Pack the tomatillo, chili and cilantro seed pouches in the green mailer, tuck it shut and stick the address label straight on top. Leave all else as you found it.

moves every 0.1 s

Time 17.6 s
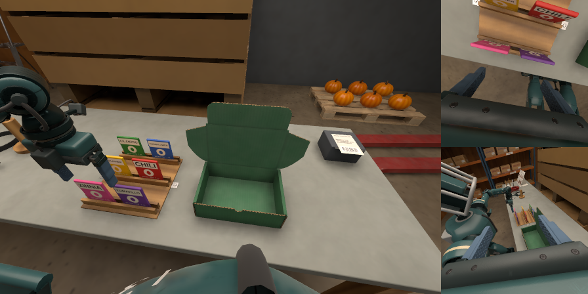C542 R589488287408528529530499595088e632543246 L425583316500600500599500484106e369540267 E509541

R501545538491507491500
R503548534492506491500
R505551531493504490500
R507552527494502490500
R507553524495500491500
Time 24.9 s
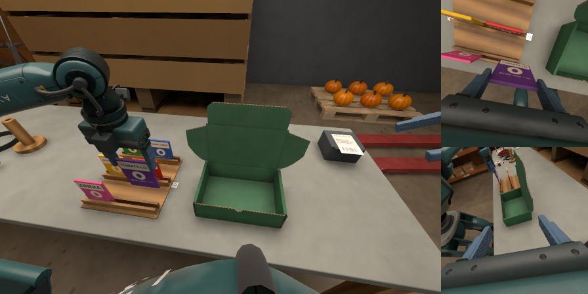C542 R596556318413546519524505597088e634543233 L452578324501600507599501483084e383533292 E509541

L552500508507500498500
L554502508508500498500
L555501508508500499500
L555501508508500499500
L554502509508500498500
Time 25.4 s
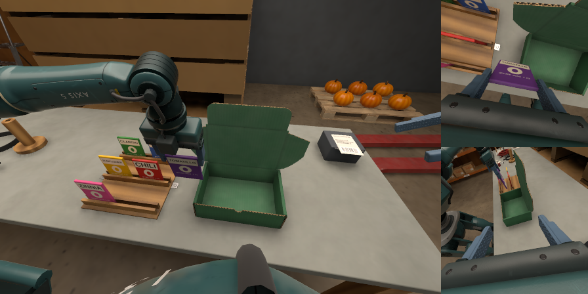C542 R596556318413546519524505597088e634543233 L481578327503598521599501484084e405530312 E509541

L553502509508500498500e547492522
L552504509508500498500
L548509509508500499500
L543516509507500499500
L535524510507501498500
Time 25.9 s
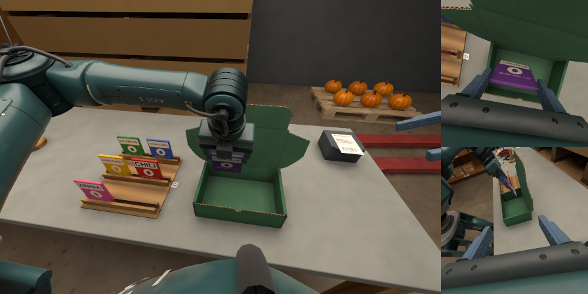C542 R596555318413546519524505597088e634543233 L508582331505594534599501484084e431528321 E509541

L528530511507501498500
L520529509506500499500
L514523507504500499500
L507513504
L501504502501500500500
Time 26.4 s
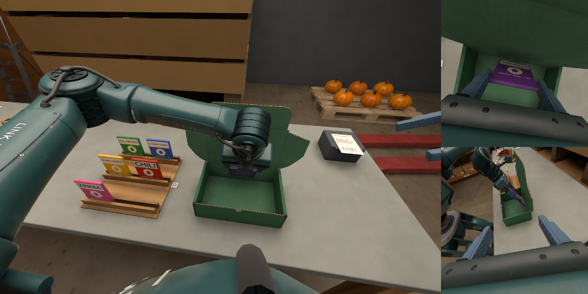C542 R596555318413546519524505597088e634543233 L519594335507591542599500484084e441535323 E509541

hold
L500500500
L500502500
L499511500
L498521500
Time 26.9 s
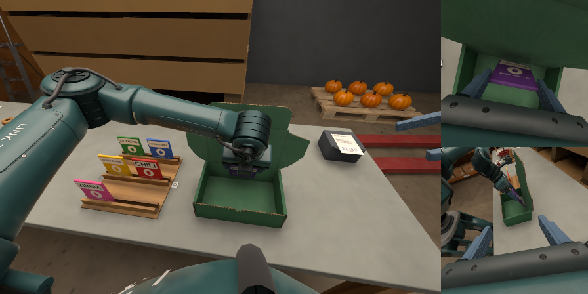C542 R596555318413546519524505597088e634543233 L519596335507590542599500484084e441536323 E509541

L498526497498500500500
L498524492496500500500
L497521484493500501500
L496520479490500502500
L496522479489500502500
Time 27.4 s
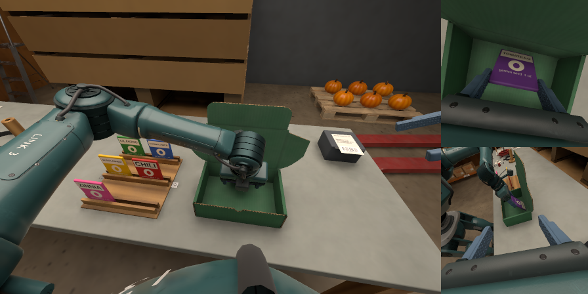C542 R596555318413546519524505597088e634543233 L517608329506594533599500484084e441542323 E509541

L497523481489500502500
L497524484488500502500
L498525487488500502500
L499524490489500502500
L499520493491500502500
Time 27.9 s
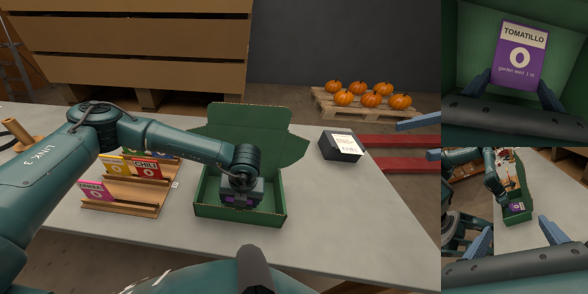C542 R596555318413546519524505597088e634543233 L516621321502599514599500484084e441550323 E509541

L499512496494500501500
hold
hold
L500501500500500500518
hold
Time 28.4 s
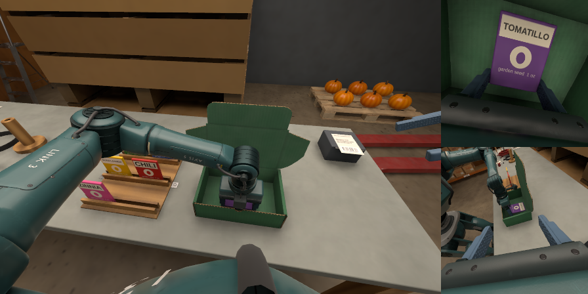C542 R596555318413546519524505597088e634543233 L516624321502600509599500484084e441552323 E509541

hold
hold
L500498500
L500485500499500501500
L500469501498500501500
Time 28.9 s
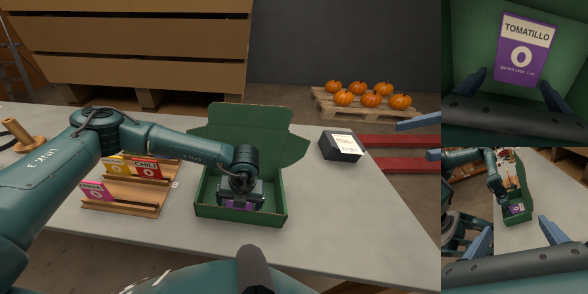C542 R596555318413546519524505597088e634543233 L516621320502600508599500484102e441551323 E509541

L500457501497500501500
L499452501496500501503
L494456502496500500500
L487462504496500500500
L477471507
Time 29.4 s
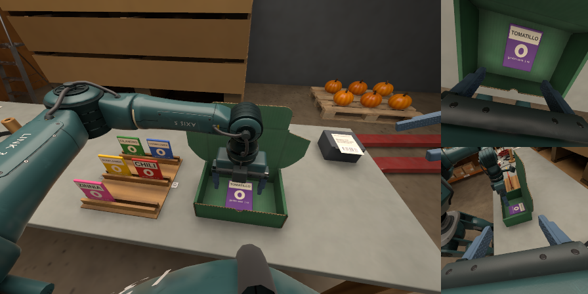C542 R596555318413546519524505597088e634543233 L513598321501600502599499483105e437540323 E509541

L467479511498500501500
L457488514
L451495516
L448498517
L446498517
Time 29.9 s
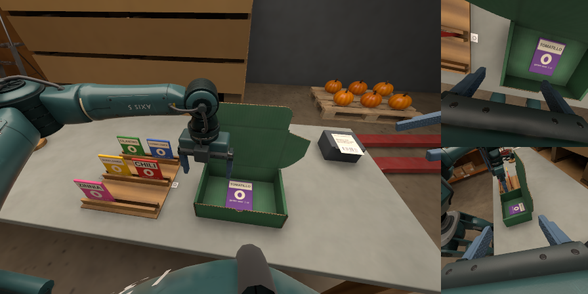C542 R596555318413546519524505597088e634543233 L490592329500600500599500483105e415538318 E509541

L447498517e457498478
L447499517e460497476
L448498517
L446499517
L447499517
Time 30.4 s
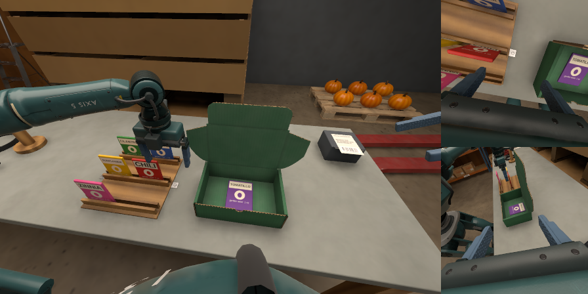C542 R596556318413546519524505597088e634543233 L461591339500600500599500483105e394538305 E509541

L450499516
L458498513
L470499509
L484500505
L495500502
